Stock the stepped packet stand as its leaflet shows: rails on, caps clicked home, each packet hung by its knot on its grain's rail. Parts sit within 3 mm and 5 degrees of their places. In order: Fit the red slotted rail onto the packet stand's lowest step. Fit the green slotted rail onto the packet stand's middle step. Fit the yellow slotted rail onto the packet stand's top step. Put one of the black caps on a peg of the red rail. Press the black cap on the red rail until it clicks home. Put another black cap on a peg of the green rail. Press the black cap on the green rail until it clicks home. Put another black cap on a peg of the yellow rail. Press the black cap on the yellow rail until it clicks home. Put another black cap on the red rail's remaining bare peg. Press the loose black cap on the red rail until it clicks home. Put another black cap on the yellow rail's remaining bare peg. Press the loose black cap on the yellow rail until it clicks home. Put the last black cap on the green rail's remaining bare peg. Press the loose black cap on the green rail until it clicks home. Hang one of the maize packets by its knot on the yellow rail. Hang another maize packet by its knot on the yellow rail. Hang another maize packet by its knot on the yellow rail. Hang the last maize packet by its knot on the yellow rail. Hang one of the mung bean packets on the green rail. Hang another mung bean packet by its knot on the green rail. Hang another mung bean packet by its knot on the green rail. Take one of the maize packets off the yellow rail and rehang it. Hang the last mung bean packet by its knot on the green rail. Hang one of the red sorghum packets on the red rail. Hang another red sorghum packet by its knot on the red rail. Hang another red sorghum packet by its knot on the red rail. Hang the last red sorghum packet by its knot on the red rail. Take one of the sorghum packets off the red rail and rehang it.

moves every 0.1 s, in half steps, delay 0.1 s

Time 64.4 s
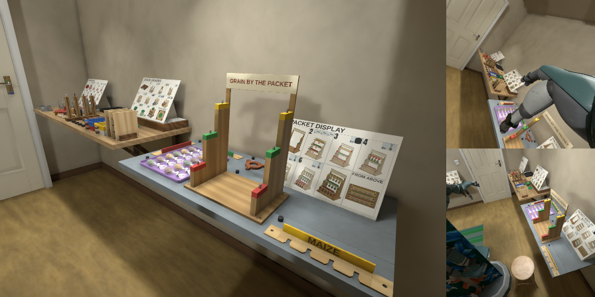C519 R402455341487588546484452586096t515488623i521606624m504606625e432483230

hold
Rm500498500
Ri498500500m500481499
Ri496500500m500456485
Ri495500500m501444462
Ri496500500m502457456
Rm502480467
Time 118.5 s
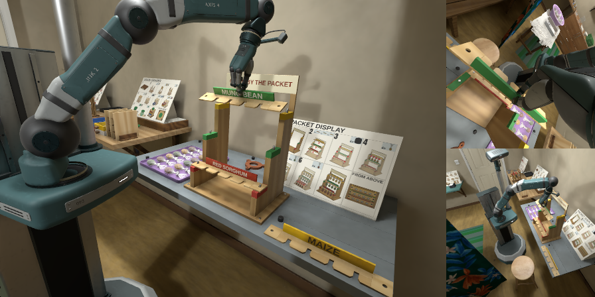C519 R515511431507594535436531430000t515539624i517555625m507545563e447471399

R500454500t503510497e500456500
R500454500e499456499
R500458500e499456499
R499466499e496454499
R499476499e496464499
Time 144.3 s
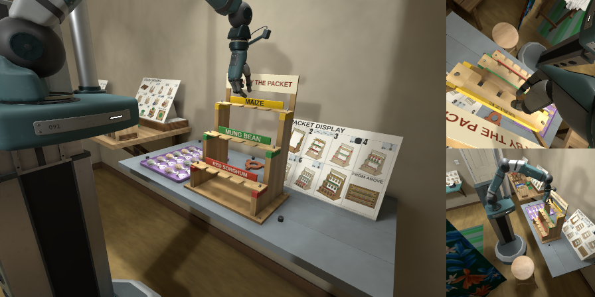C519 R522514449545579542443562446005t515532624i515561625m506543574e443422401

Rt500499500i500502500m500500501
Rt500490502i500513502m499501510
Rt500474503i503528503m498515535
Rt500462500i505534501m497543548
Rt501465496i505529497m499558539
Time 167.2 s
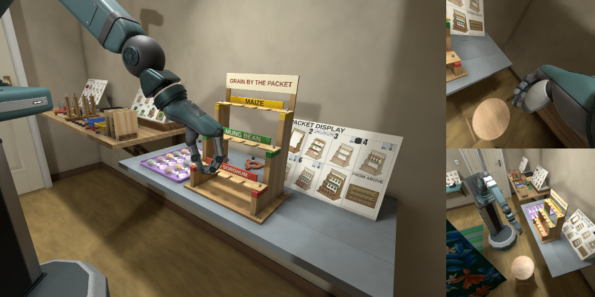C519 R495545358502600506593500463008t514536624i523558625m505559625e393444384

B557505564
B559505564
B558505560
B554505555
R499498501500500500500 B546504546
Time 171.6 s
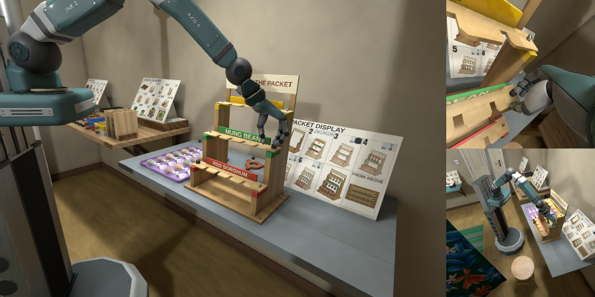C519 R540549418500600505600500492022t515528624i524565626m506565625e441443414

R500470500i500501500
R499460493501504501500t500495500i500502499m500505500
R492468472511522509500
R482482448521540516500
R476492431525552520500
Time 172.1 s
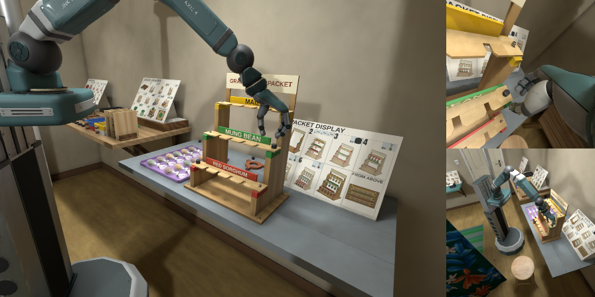C519 R538541414497599511598506481030t515525624i524569625m506569625e438439413

R472498423527558521500
R468500419527562521500
R464502418525564523500
R462502416522562523500
R461502418521562521500
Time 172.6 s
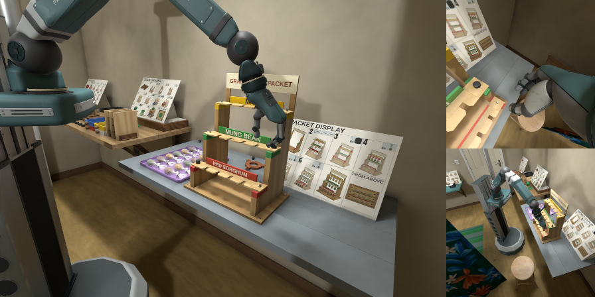C519 R529541394492591540570533436032t515524624i524570625m506570625e436438404

R461502423518558521500
R464500432515552518500
R473500448511540514500
R482500465507526510500
R490502482503514506500
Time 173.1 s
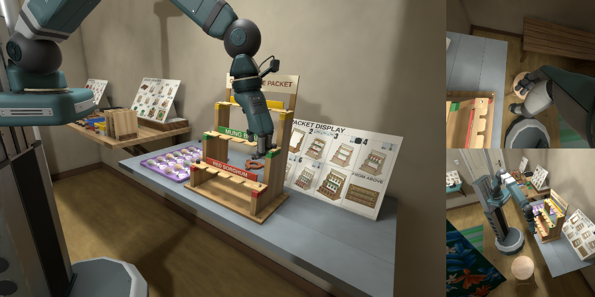C519 R520540378501584554527552419032t515524624i524570625m506570625e435438395

hold
R499500499
hold
hold
B506500502
B515500507
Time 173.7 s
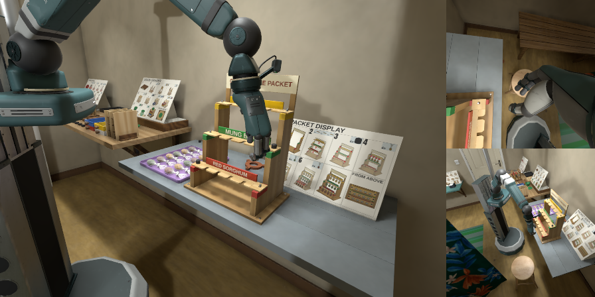C519 R520540376502584555524553419032t515524624i524570625m506570625e435439394

B526500511
B537500514
B546501518
B553501522
R501500504 B559501524
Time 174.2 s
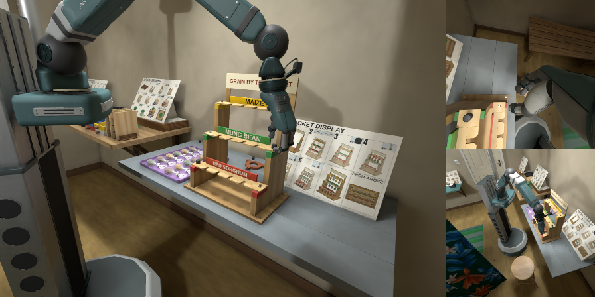C519 R539540391498583555529553420032t515524624i524570625m506570625e451439403

B563501526
R501502501 B565502529
B566502530
B564502528
B561501525
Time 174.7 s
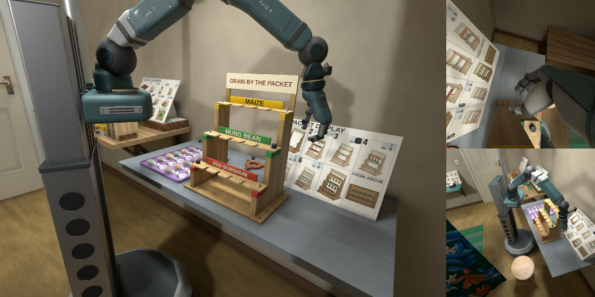C519 R574541422493584554537553424032t515524624i524570625m506570625e484439423

B556501523
B549501522
B541501519
R497498497 B532501514
B521500509
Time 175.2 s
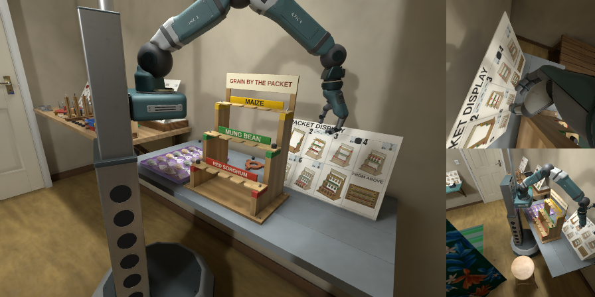C519 R598541448488584554543553427032t515524624i524570625m506570625e510439443

B510500503
hold
hold
hold
hold
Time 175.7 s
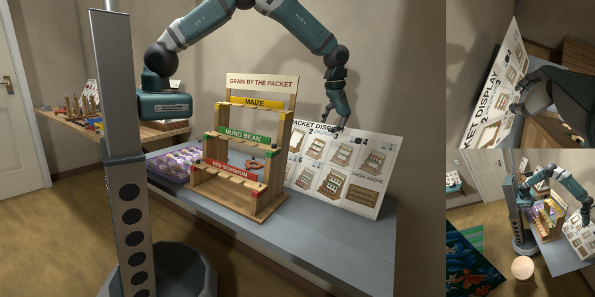C519 R601540451488584554544553427032t515524624i524570625m506570625e515439447

hold
hold
R487506507501508504500
R472516517503516509500
R453526529504526516500
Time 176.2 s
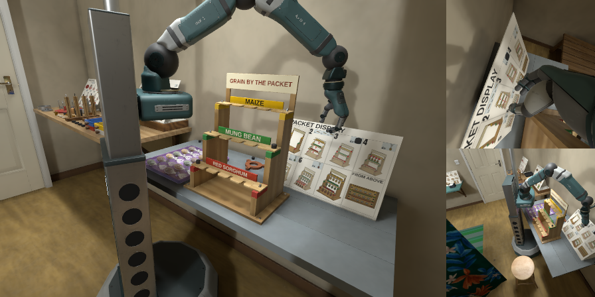C519 R600542452488583555539555426032t515524624i524570625m506570625e515439447

R436534538504534521500
R425542543501540524500
R418546548500544525500
R416548549496546527500
R416548552491546528500
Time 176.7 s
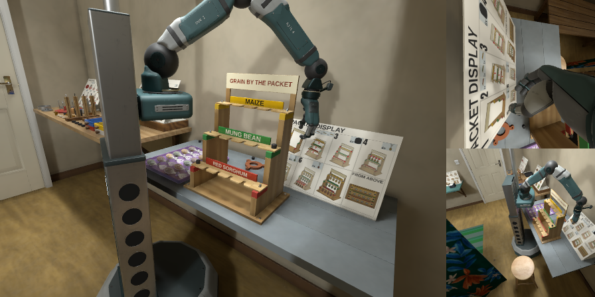C519 R581552464493580560500560420032t515524624i524570625m506570625e513436453

R416550552489544528500
R415552548484542527500
R415554545480542525500
R416556543477540525500
R415558542473536524500
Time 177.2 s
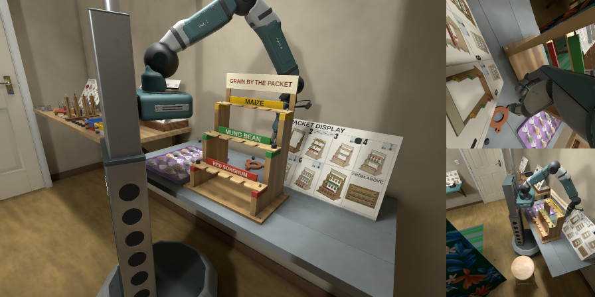C519 R558567478496586550453543423032t515524624i524570625m506570625e514439463

R412560536469536520500
R412562528467534515500
R414564518466530514500
R418562508469526511500
R425556501472522505500
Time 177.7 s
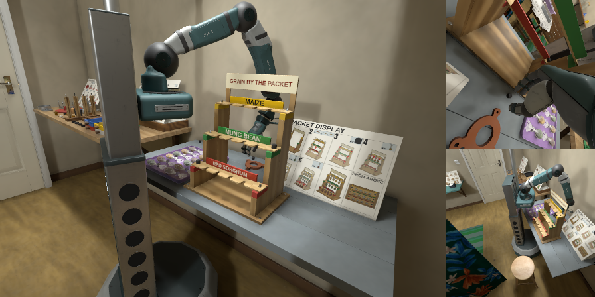C519 R534584485493597524425511435032t515524624i524570625m506570625e517450477

R443542497480516503500
R462528496486510503500
R482514496493506501500
hold
hold
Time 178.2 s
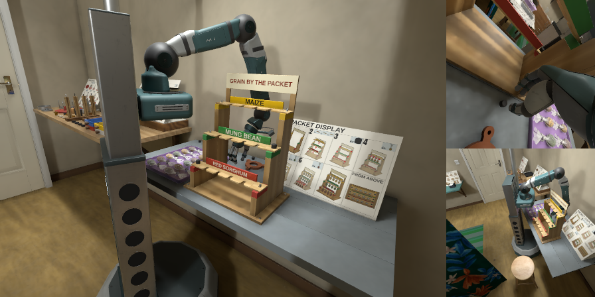C519 R522593484493599510418500443032t515524624i524570625m506570625e518458485

hold
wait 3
R501500501
hold
hold
hold
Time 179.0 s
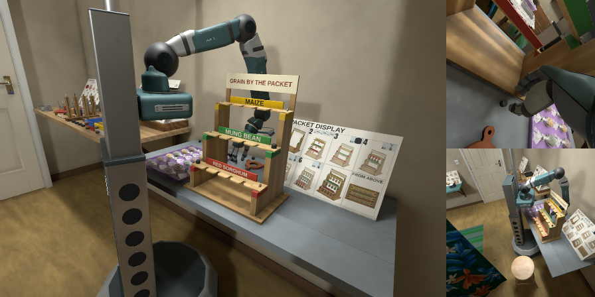C519 R522593484493599511418500443032t515524624i524570625m506570625e518458485

R500514500t500504500i499498500m500499500
R500530503t501511498i499495499m500496499
R499546504500498500500t500505500i499498500m500499500
R497554506t501510498i500495499m500495499
R499546504t500501501i500497501m500496501
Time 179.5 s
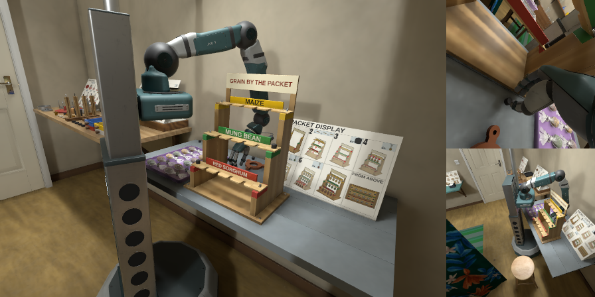C519 R522600485492599510419500442022t515531624i523567625m506568625e520463486

R499532501t500502500i500496500
R497516500t499500501i500497501m500496501
Rt499503501i500495500m500495500
R500500500i500495500m500494500
Rt500499500i500494500m500497500
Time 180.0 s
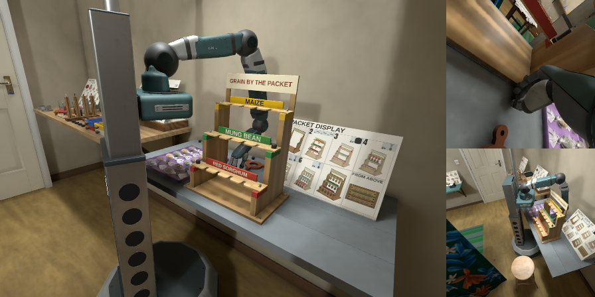C519 R522606485493599510419500442013t515533625i524561626m506562626e522470488

Rt501506498i500497499m500497498
Rt502516494i499494497m500494496
Rt503525491i498491496m500491495
Rt503525490i498490496m500490495
R500496500t502523491m499489495
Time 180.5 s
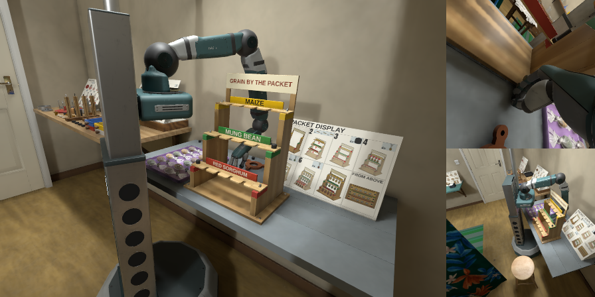C519 R522606485493599510419500442009t515536624i524559625m506560625e522470487

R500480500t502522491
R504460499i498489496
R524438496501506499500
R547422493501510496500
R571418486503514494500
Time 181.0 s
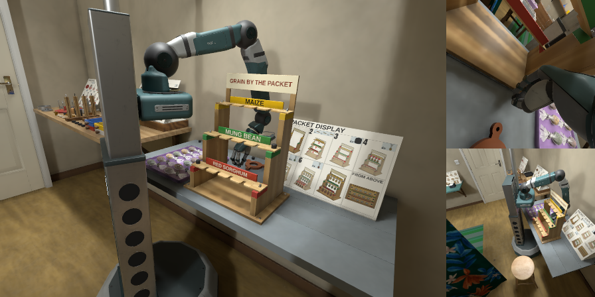C519 R526596485494599511417502444008t516537624i524559625m505560625e520463485

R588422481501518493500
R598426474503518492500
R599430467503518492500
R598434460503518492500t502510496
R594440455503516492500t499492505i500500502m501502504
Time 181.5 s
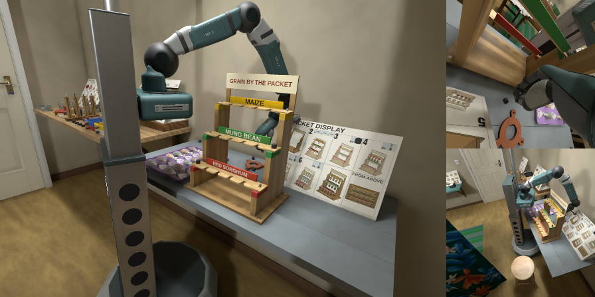C519 R551575477504599514410509458000t516548620i523554624m505553622e520451472

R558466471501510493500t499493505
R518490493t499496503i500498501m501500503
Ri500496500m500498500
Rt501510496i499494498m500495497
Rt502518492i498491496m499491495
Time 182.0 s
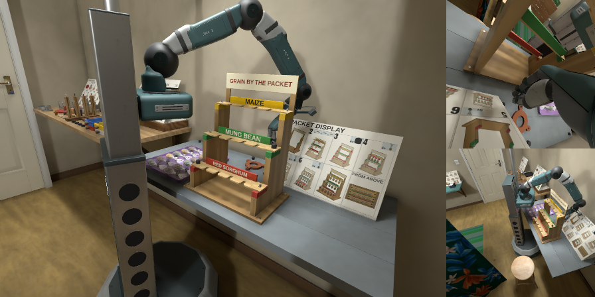C519 R561569472508599515408513464000t515542624i524553626m506553625e521450466

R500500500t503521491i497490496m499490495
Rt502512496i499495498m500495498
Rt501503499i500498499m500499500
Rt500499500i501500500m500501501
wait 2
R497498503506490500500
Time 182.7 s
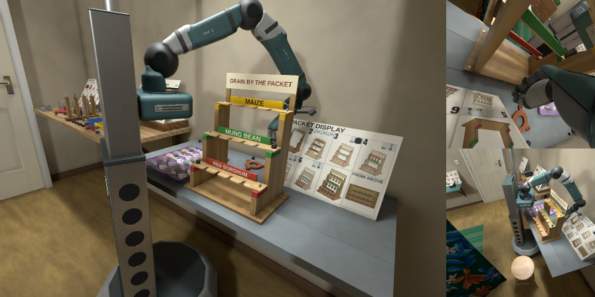C519 R561569472508599515408513464000t515543623i524552626m506552625e520450466

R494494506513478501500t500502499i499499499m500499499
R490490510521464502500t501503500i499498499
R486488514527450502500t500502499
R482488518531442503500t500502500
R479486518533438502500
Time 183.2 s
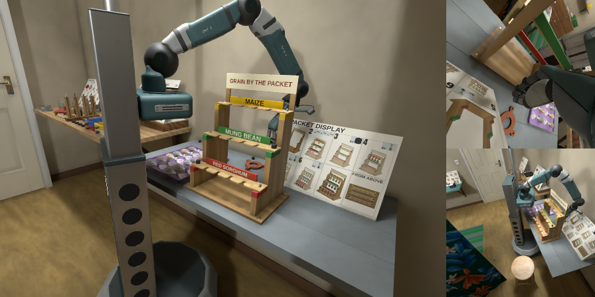C519 R558566476499594533423521439000t515544624i524552625m506552625e518446466

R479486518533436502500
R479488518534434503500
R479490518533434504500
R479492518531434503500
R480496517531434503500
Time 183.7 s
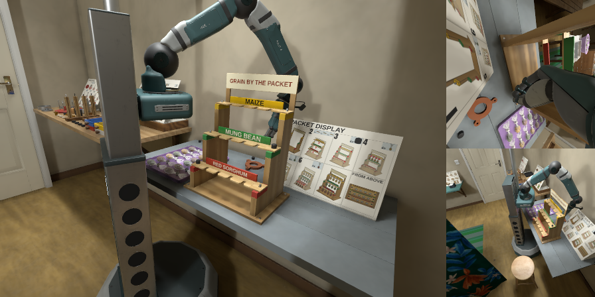C519 R551563482470580552469543415000t515544624i524552625m506552625e515441466

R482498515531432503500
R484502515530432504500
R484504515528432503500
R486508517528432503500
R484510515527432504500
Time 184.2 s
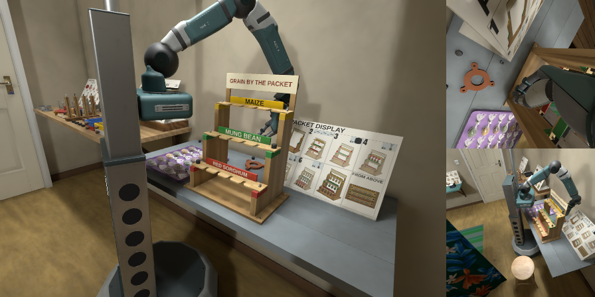C519 R545562486436565541520566428000t515544624i524552625m506552625e514440468

R484514515525432506500
R486516514525432506500
R486518514525432506500
R484520513525432506500
R484520513524432504500
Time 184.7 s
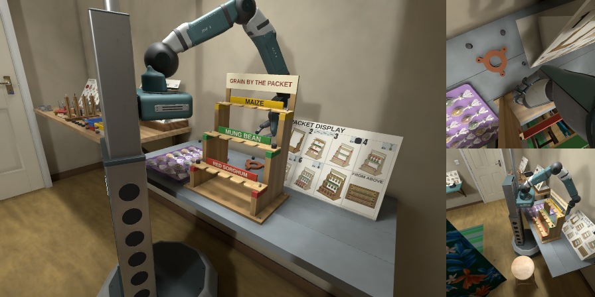C519 R540566490416554507551581471000t515544624i524552625m506552625e515444473

R483522511524432504500
R483524511523432506500
R484524510523430506500
R484524510523430506500
R483524508523430506500
